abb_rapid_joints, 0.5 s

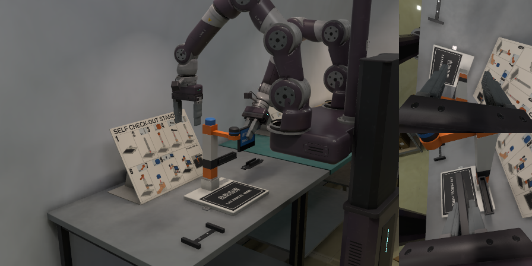R joints 1 11 63 87 -111 -49 -154, 369 -38 206, -2 71 -71, 100 2 -1, 16. L joints 13 10 19 108 0 43 -96, 399 271 324, 0 1 -100, 99 13 0, 67. Torso joints 819. Base. Camera -547 1308 676, 63 -73 -27, -76 -65 -1
T_ROB_R: MoveAbsJ [1.3,10.6,63.4,87.0,-110.6,-49.1,-153.7], vmax, fine, tool0;
T_ROB_R: g_MoveTo 16.0;
T_ROB_L: MoveAbsJ [13.5,10.2,18.7,107.6,-0.5,43.5,-95.7], vmax, fine, tool0;
T_ROB_L: g_MoveTo 67.2;
Set_torso [819.2];
Set_base [0.0,0.0,0.0];

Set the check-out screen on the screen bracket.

T_ROB_R: MoveAbsJ [-6.6,19.6,59.3,77.1,-106.8,-47.3,-147.3], vmax, fine, tool0;
T_ROB_R: g_MoveTo 0.1;
T_ROB_L: MoveAbsJ [13.4,10.1,18.7,107.7,-0.5,43.4,-95.7], vmax, fine, tool0;
